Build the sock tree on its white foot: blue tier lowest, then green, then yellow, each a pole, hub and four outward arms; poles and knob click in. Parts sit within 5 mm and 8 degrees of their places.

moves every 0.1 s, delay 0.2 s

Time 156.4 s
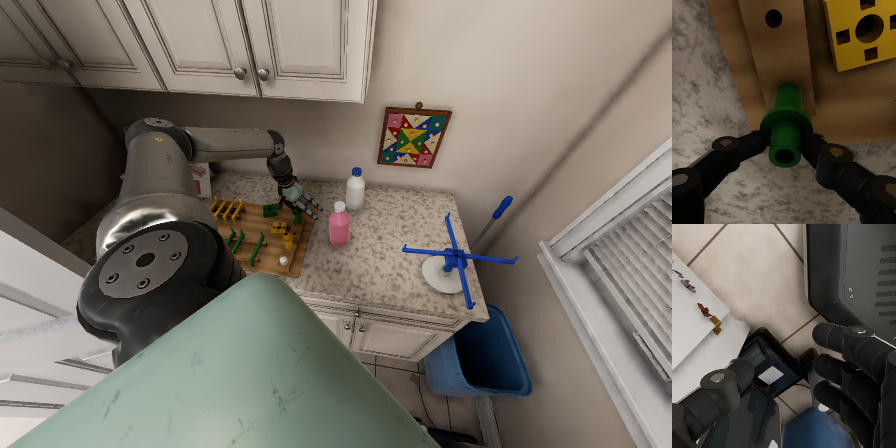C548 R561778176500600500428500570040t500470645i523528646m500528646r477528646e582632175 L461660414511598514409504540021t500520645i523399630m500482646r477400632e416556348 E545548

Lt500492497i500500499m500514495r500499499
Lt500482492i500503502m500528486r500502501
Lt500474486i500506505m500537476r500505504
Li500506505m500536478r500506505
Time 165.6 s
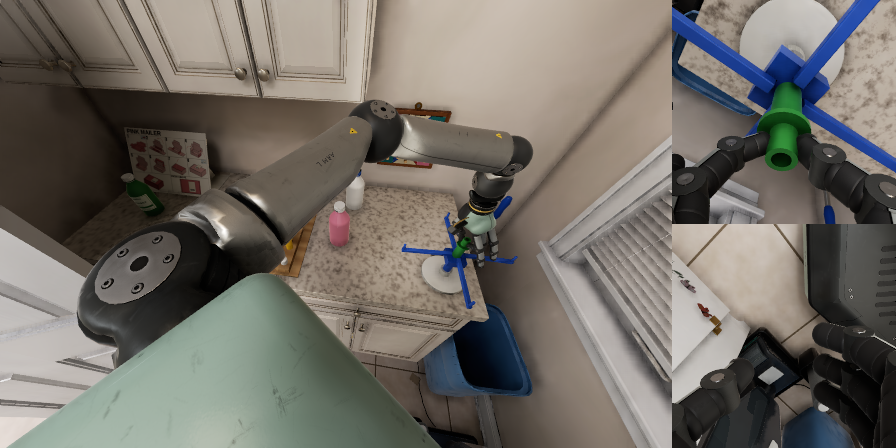C548 R561778177500600500428499570040t500470645i523528646m500528646r477528646e581632176 L600637354518598502461505592012t500515644i523421645m500485646r477422645e516547344 E545548

L498518499
L498519499
hold
hold
L498513499
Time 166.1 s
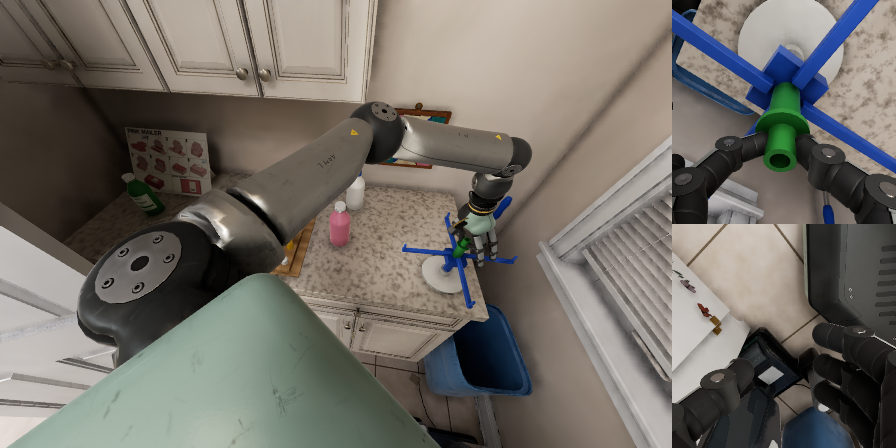C548 R562778177500600501428499570040t500470645i523528646m500528646r477528646e582632177 L600637355519598503461505592012t500514643i523421645m500484645r477422645e517547344 E545548

L499508499
L499504499
L498500499
L498498499
L499497499
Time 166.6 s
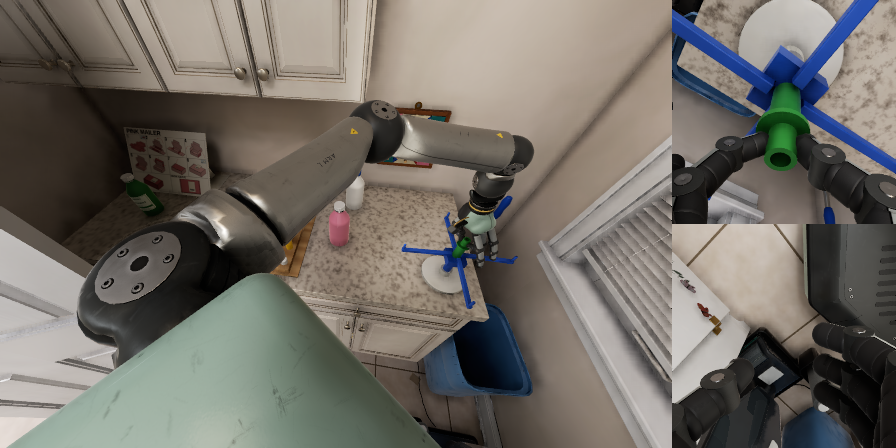C548 R561778176500600500428499570040t500470645i523528646m500528646r477528646e582632176 L600636354518598502461505592012t500514643i523421645m500484645r477422645e516547343 E545548

hold
hold
L499497499
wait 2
Lt500483492i500501500m500533483
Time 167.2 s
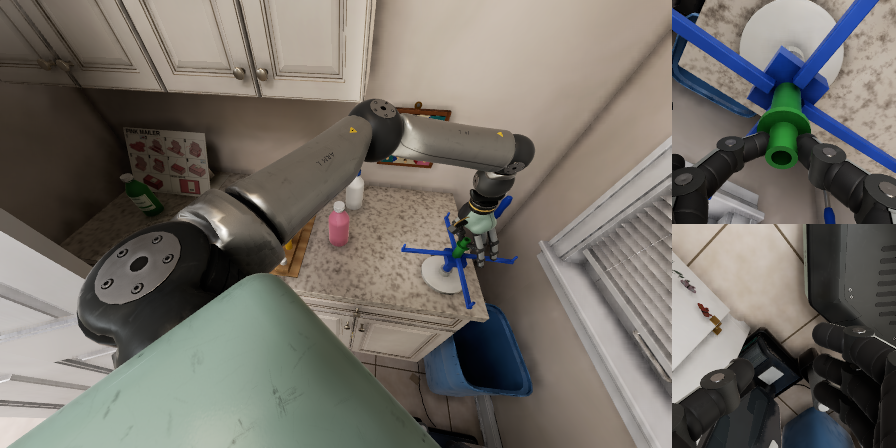C548 R560778176500600500428499570040t500470645i523528646m500528646r477528646e581632175 L599636353517598502461505592013t500515644i523421645m500485645r477422645e515546343 E545548

Lt500496502i500502501m500514497r500501500
Lt500526508i500503501m500483506r500503501
Lt500548505i500504501m500452504r500503501
Lt500552500i500504501r500503501
L498500500t500540495
Lt500523494m500478495
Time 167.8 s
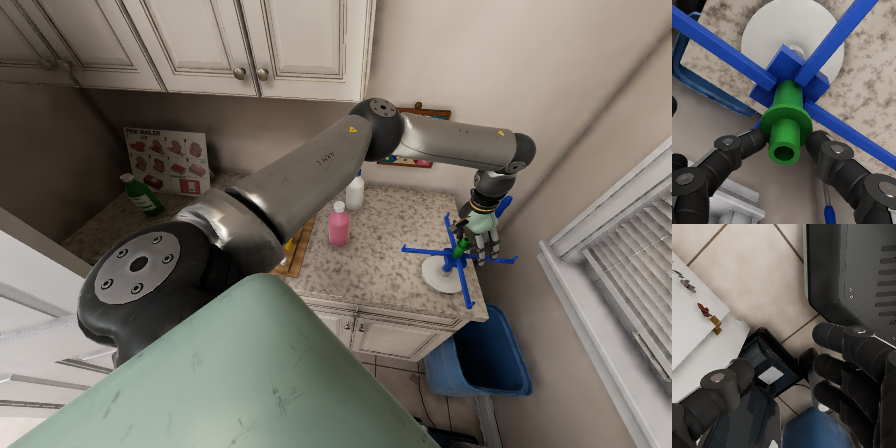C548 R561778176500600500428499570040t500470645i523528646m500528646r477528646e581632175 L599635354518598502461505592044t500533651i523424646m500471651r477424646e515546343 E545548

Lt500513495m500485495
Lt500509496
L498495500t500501498i500504500m500499498r500504500
L498489500t500496499i500508500m500505499r500507500
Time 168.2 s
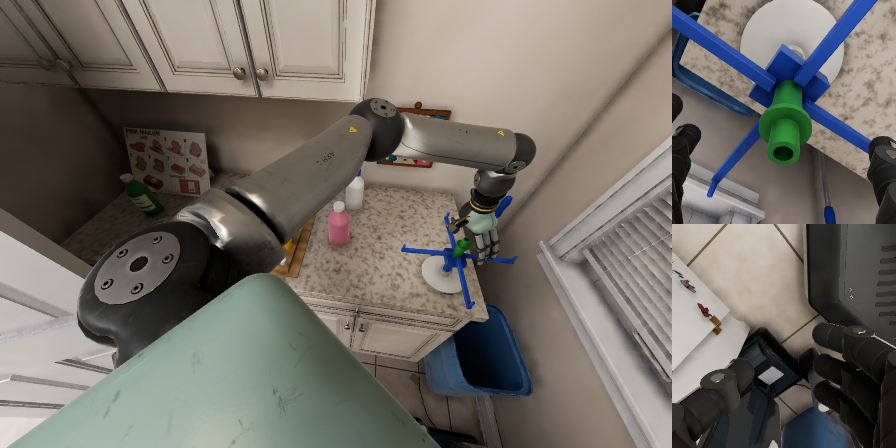C548 R560778176500600500428499570040t500470645i523528646m500528646r477528646e581632175 L599635353518598502461505592122t500571647i523426646m500432649r477426646e515546343 E545548

L495480501t500491500i500510500m500509500r500510500
L490471503500498499500t500490500i500510500m500510500r500510500
L480466507501496497500t500490500i500510500m500511500r500511500e475479514
L467470512503493495500t500492500i500511500m500511500r500511500e460481522
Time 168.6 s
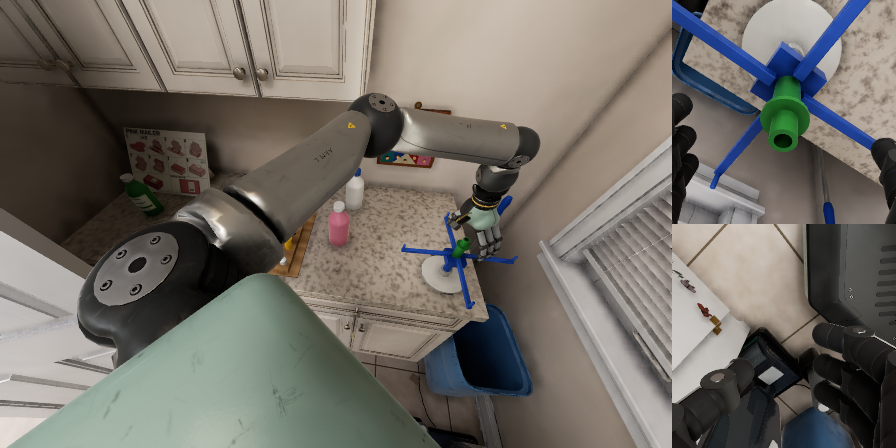C548 R560778176500600500428499570040t500470645i523528646m500528646r477528646e581632175 L598631354517598502461505592118t500569645i523434647m500434647r477433647e514543343 E545548

L457475517504491493500t500494500i500512500m500511500r500511500e446487527
L452482519505490492500t500494499i500512500m500511500r500511500
L450486521506489492500t500494499i500505500m500504500r500504500
L450491520505488492500t500492499i500505500m500505500r500504500
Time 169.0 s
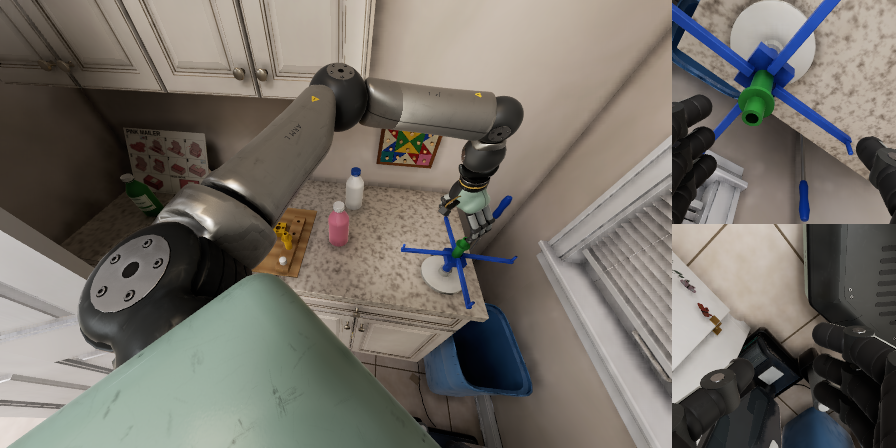C548 R560778176500600500428499570040t500470645i523528646m500528646r477528646e580632175 L587618359524597508453504588095t500559646i523447647m500447647r477446647e496536352 E545548

L451494519504488494500t500491500r500504500
L450496520503489497500t500500501m500502500r500502500e452501505
L451496520502489499500t500490501i500508500m500508500r500508500
L451497520501489499500t500499500i500501500m500501500r500501500
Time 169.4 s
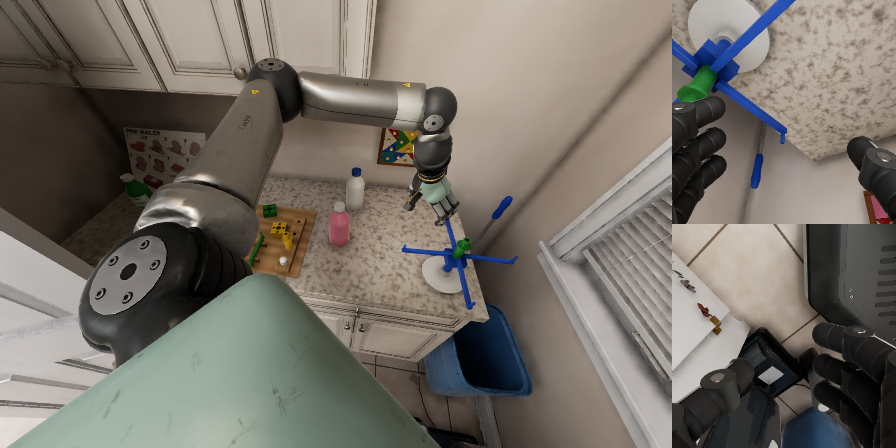C548 R561778176500600500428500570040t500470645i523528646m500528646r477528646e581632175 L566614368532592521438504579081t500552645i523454647m500453647r477453647e470537359 E545548

L450498520501489500500t500496499i500499500
L450499520501489500500t500499499
L451499520501488500500
L450499521501488500500e463507492
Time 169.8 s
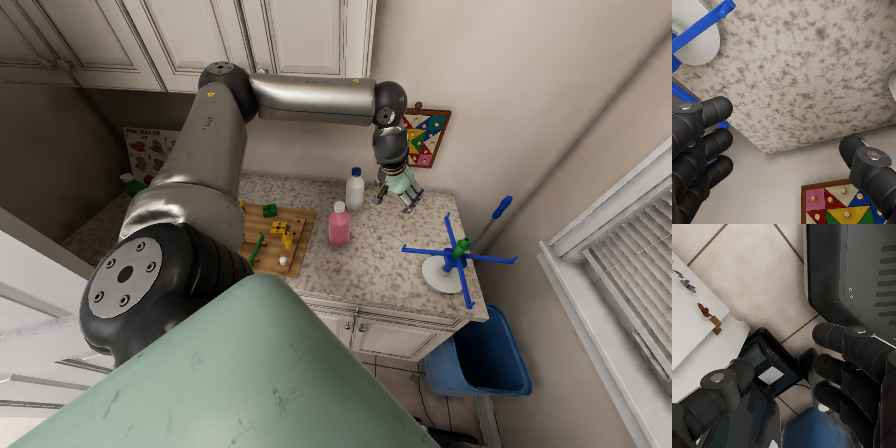C548 R561778176500600500428500570040t500470645i523528646m500528646r477528646e581632175 L544612378530591528426504567074t500548646i523457647m500456647r477456647e450538359 E545548

L452500519501489500500e464506490
L451501520501489500500e464508488
L450502520501488500500
L451502520501488500500
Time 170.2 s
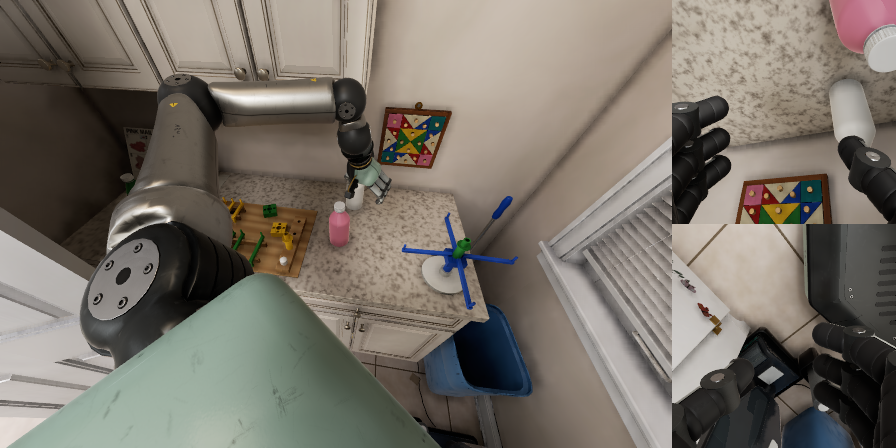C548 R561778176500600500428500570040t500470645i523528646m500528646r477528646e581632175 L525613386526591533417503555074t500547645i523455647m500455647r477455647e432542355 E545548

L452503520501488501500
L450505520501488501500
L451505520502489500500
L452506519502489500500
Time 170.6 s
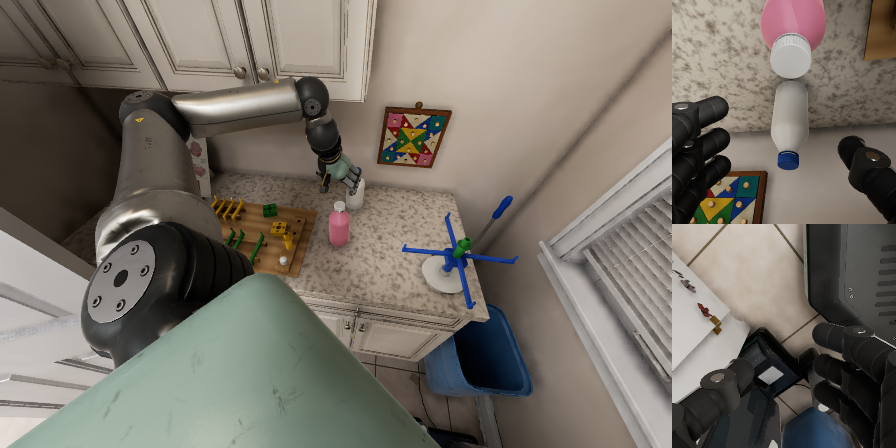C548 R561778176500600500428500570040t500470645i523528646m500528646r477528646e582632175 L501614396519590539407503538074t500547645i523455647m500455647r477455647e418547349 E545548

L452508519501489501500
L452510519501488501500
L453511519501488500500
L454512519501489500500
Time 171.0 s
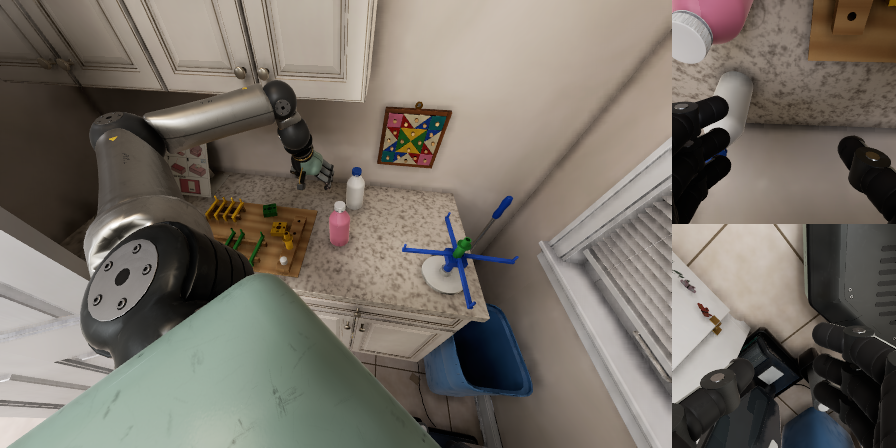C548 R561778176500600500428500570040t500470645i523528646m500528646r477528646e582632175 L480617406512589543402502522074t500547645i523455647m500455647r477455647e407552342 E545548

L453515519500489500500
L455517518499490500500
L456521518497490500500
L459524517496490500500
